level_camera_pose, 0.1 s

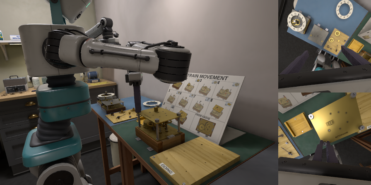R -19 223 689, -1 100 1, -7 0 -100, 13. L -185 40 1055, 0 100 0, 92 0 -40, 128. Base. Camera 357, -1 21 98, 100 7 0
R495556422499600501493500400013 L454510514500600500592500460128 B500500500

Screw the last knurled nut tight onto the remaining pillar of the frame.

R496556422499600500455500411000
